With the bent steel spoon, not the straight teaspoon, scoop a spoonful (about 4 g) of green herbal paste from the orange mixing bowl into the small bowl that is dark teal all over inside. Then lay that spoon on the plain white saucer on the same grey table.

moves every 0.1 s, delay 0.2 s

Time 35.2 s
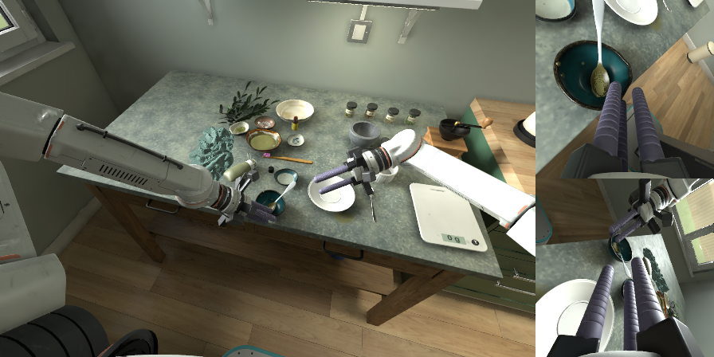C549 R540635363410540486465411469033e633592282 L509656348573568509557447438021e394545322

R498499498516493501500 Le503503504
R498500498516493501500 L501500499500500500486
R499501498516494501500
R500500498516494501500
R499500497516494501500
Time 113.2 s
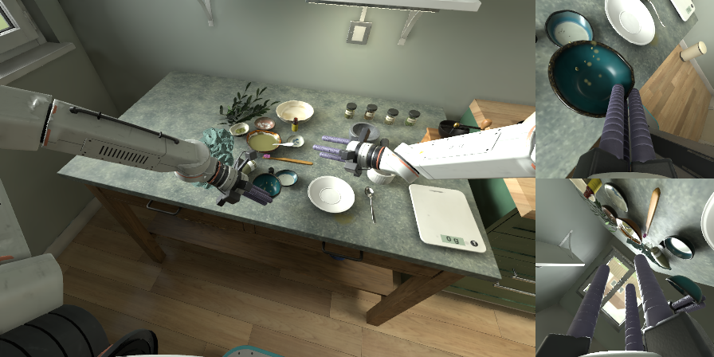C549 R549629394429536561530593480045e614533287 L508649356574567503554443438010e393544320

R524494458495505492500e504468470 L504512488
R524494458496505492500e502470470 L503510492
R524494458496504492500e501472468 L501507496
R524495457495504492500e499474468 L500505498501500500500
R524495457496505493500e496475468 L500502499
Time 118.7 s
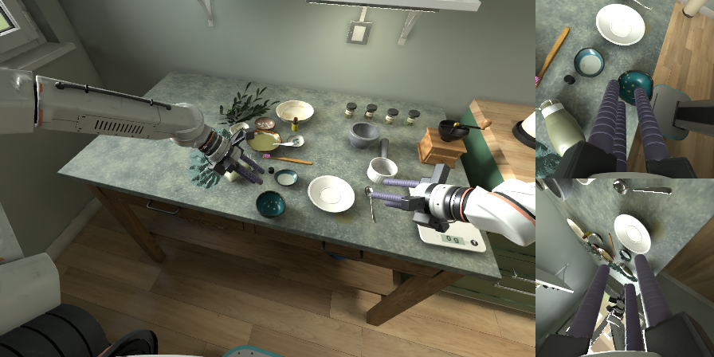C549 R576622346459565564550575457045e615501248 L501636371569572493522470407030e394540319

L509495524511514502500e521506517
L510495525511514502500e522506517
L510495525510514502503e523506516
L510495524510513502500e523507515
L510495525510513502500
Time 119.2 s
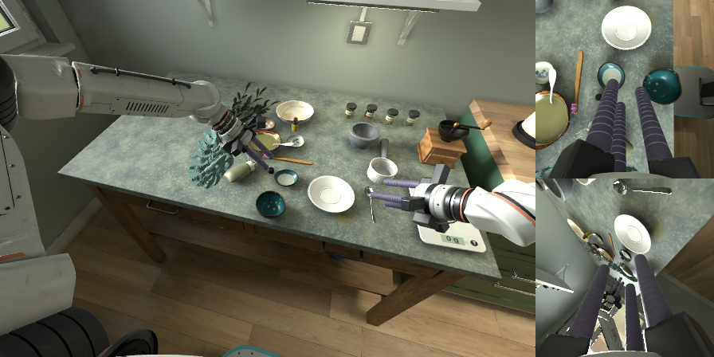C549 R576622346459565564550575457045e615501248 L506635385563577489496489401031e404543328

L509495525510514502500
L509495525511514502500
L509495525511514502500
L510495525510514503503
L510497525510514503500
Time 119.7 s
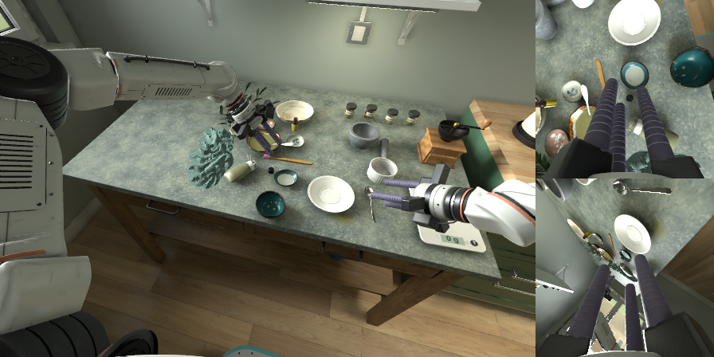C549 R576622346459565564550575457045e615501248 L511632400557581487470507405034e417546335

L510497525511514502500
L509501523511513502500e527517511
L509505522510513502500
L509510520510513502500
L509512518510513502500
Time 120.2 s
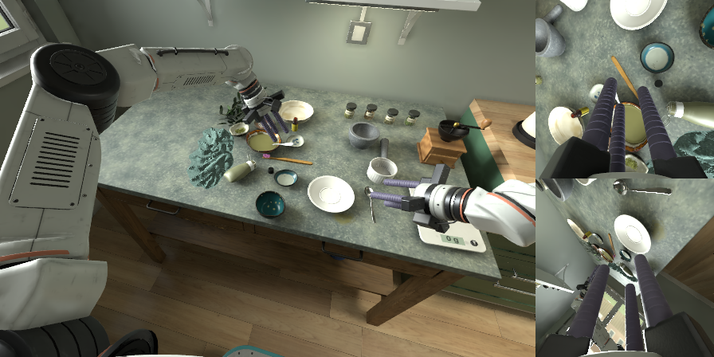C549 R576622346459565564550575457045e614501248 L517631414550586489444522420037e432552341

L508511514508511502500
L506508511506508501500
L503504506504504500500
hold
hold
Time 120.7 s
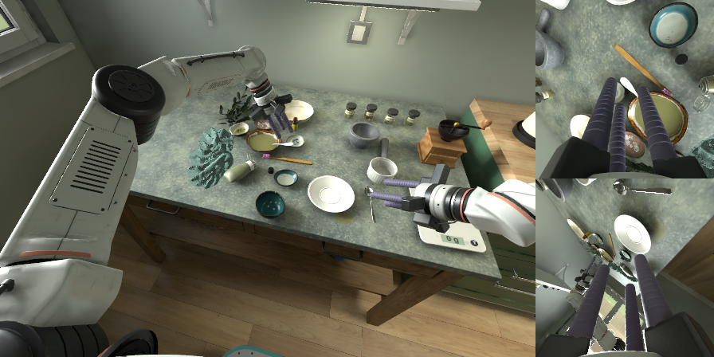C549 R576622346459565564550575457045e614501247 L521637423545589491427530438037e445560344

hold
hold
L499499499
hold
L499499499
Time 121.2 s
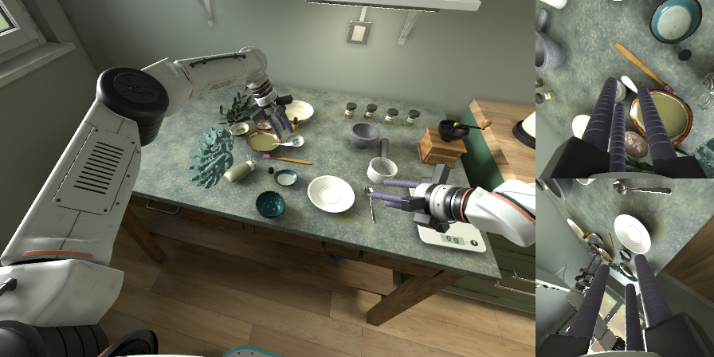C549 R576622346459564564550575457045e614501248 L522638424545589492427531439037e446561344

L499499499
hold
hold
L502504498
L505511497501500501497
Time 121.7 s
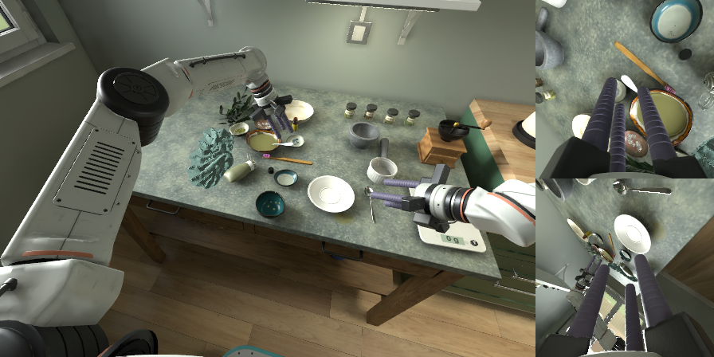C549 R576622346459564564550575457045e614501248 L521638424545589492427531439037e446561344

L508516497
L509518497500501500495
L509518497
R499499499 L508516498501500500500
L506512497
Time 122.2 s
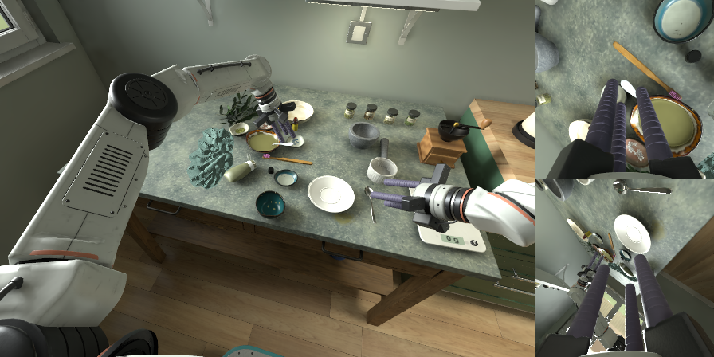C549 R576622346459565564550575457045e614501248 L525645424544589492426531440032e449564345

L504509498501500500495
L503508498
L503507497
L502505498
L502503498
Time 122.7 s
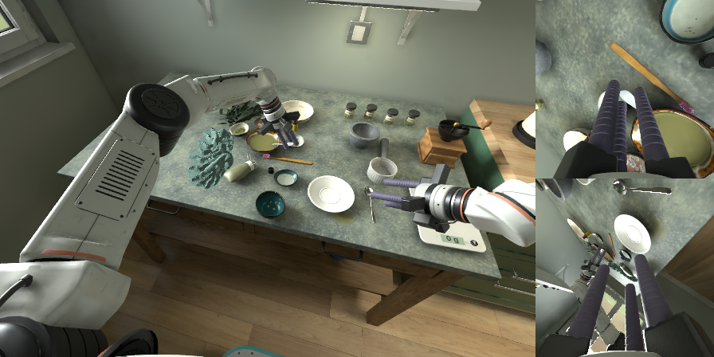C549 R576622346459564564550575457045e614501248 L528652423544589492426531440027e453569345

L501501498
hold
hold
L498499499500500500494
hold
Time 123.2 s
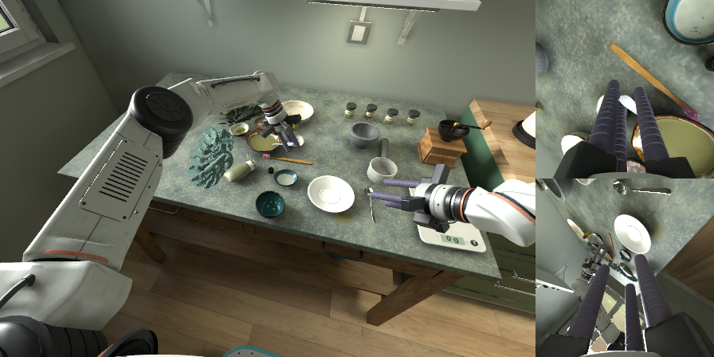C549 R576622346459564564550575457045e614501247 L529654423544589493426531440027e454570345

hold
hold
L500499498500500500497
hold
L499499498500500500495
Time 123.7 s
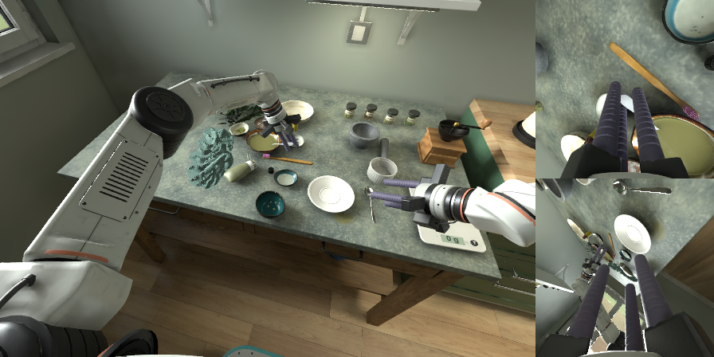C549 R576622346459564564550575457045e614501247 L529654423544589492426531440019e454570345

hold
hold
hold
hold
hold
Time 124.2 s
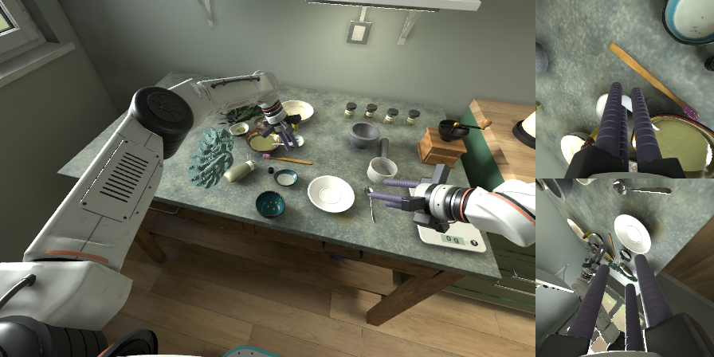C549 R576622346459564564550575457045e614501248 L529654423544589492426531440018e454570345

hold
hold
L498498499
L497498499
L496499500502500501500
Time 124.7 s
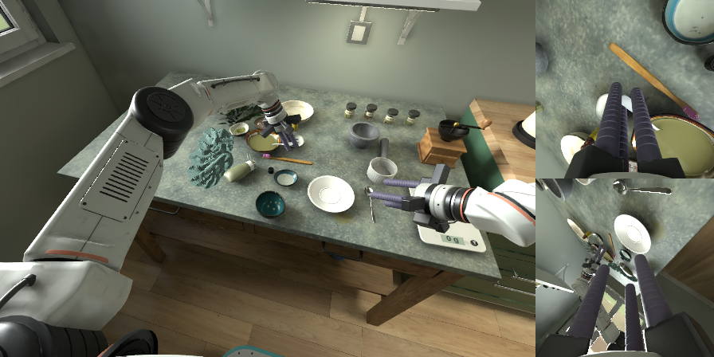C549 R576622346459564564550575457045e614501247 L529654423544589492426531440018e454570345

L494500500503500502500
L493500501503499502500
L493501502504499502500
L492502501504500503500e498501501
L492502501504500503500
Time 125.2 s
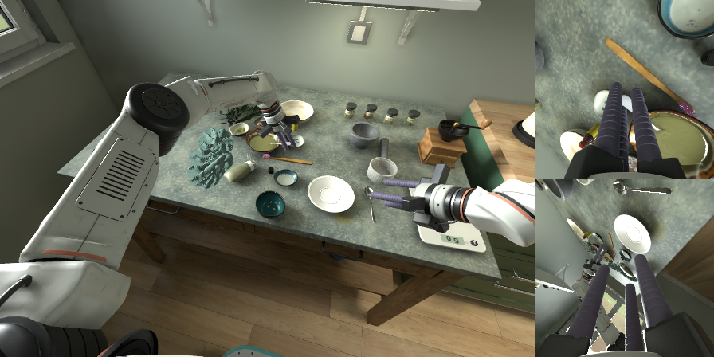C549 R576622346459564564550575457045e614501247 L527654424542591496426532441018e452568345

L494502502503499503500
L496501500
L498499499501500502500
L498499499501500502500
L500499499501500503500
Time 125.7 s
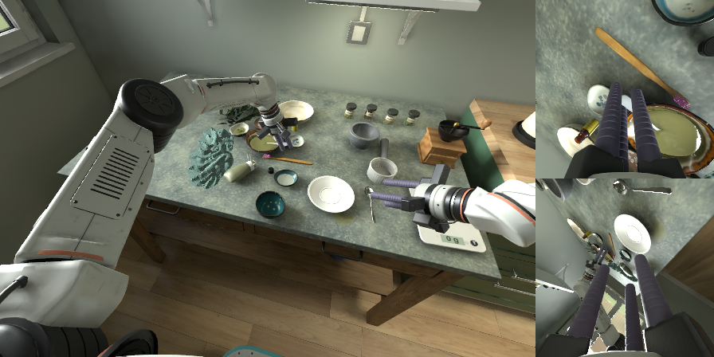C549 R576622346459564564550575457045e614501248 L524656425537593501425531442018e450566345

L499500499502500504500
L499501498503500507500
L499501498504500508500
L500498499504500507500
L499495499502500505500
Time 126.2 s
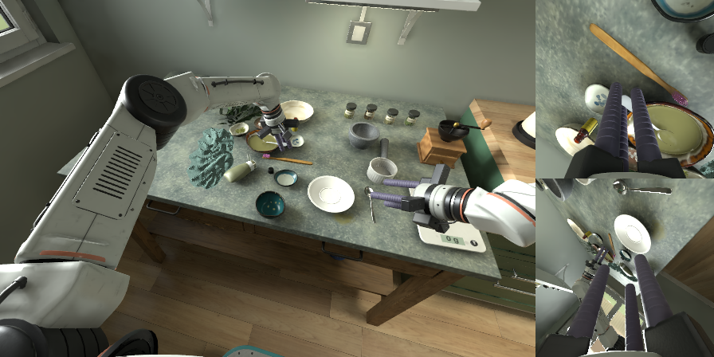C549 R576622346459565564550575457045e614501248 L524657425531595504423527443018e453564345

L499493498
L499492499
L499494499
L499496498
hold
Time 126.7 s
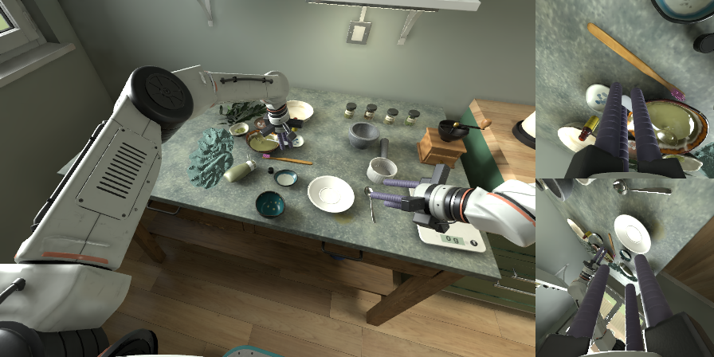C549 R576622346459564564550575457045e614501248 L524655426523597507420523444018e456560344

hold
L499499499
hold
hold
Re512508498
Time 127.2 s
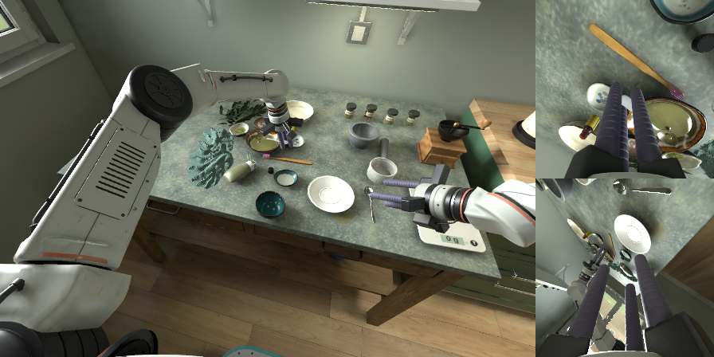C549 R576622346459564564550575457045e614501248 L524654426523597507420523444018e456560344

Re523515492
Re527518491
Re526519491
Re524519492
Re522519493
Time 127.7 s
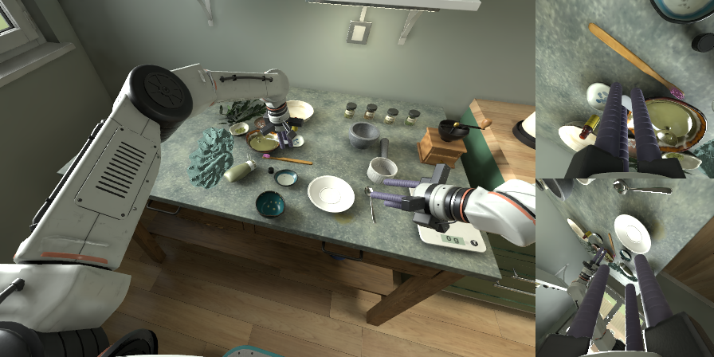C549 R576622346459564564550575457045e622506244 L524654425524597507420523444018e456560344

Re519518494
Re516516496
Re512513498
Re509510499
Re508509500
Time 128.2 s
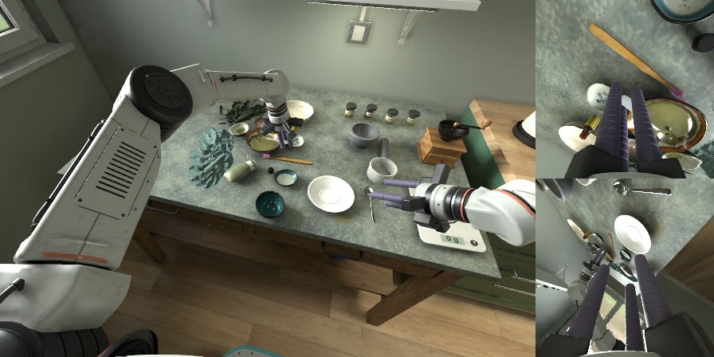C549 R576622346459564564550575457045e633514238 L524654425523597507420523444018e456560344

hold
hold
Re504505502
hold
hold
